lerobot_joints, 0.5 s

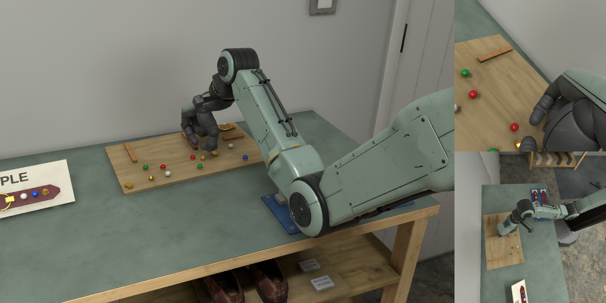R joints 14 35 86 7 -86 -11, 761 -120 893, -2 0 -100, 100 -2 -2, 8, tips 22 37 129, 23 76 131, 8 52 89, -13 48 79. Torso joints 577. Base. Camera -10 431 1393, 68 -56 -48, -64 -77 -1
{"j1.pos": 13.7, "j2.pos": 35.2, "j3.pos": 86.0, "j4.pos": 7.5, "j5.pos": -85.8, "j6.pos": -10.7, "grip.pos": 7, "thumb_x.pos": 22.2, "thumb_y.pos": 36.7, "thumb_z.pos": 129.2, "index_x.pos": 23.4, "index_y.pos": 76.0, "index_z.pos": 130.9, "middle_x.pos": 8.3, "middle_y.pos": 52.2, "middle_z.pos": 89.2, "ring_x.pos": -13.3, "ring_y.pos": 48.2, "ring_z.pos": 79.5, "t1.pos": 576.8, "forward.pos": 0.0, "left.pos": 0.0, "turn_left.pos": 0.0}

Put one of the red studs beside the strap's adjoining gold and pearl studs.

{"j1.pos": 13.5, "j2.pos": 35.6, "j3.pos": 82.2, "j4.pos": 8.3, "j5.pos": -81.7, "j6.pos": -12.4, "grip.pos": 7, "thumb_x.pos": 22.2, "thumb_y.pos": 36.7, "thumb_z.pos": 129.2, "index_x.pos": 23.2, "index_y.pos": 75.7, "index_z.pos": 130.7, "middle_x.pos": 8.2, "middle_y.pos": 52.3, "middle_z.pos": 88.9, "ring_x.pos": -13.3, "ring_y.pos": 48.2, "ring_z.pos": 79.6, "t1.pos": 576.9, "forward.pos": 0.1, "left.pos": 0.0, "turn_left.pos": 0.0}
